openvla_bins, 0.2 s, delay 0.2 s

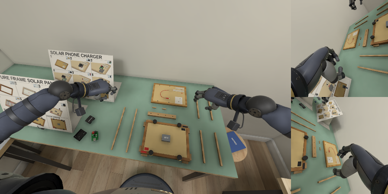R 275 32 595, -5 31 95, -71 -68 18, 46, tips 15 16 124, 24 77 125, 6 77 125, -10 40 66, -21 39 60. L -184 -4 625, 12 33 94, -83 55 -9, 10, tips 18 -29 106, 18 -65 107, 7 -43 74, -10 -40 66, -21 -39 59. Base. Camera 678, 0 -62 -79

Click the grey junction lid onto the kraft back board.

128 128 128 128 128 128 122 128 128 128 128 128 128 128 128 128 128 128 128 128 128 128 128 128 128 128 128 128 27 128 128 128 128 128 128 128 128 128 128 128 128 128 128 128 128 128 128
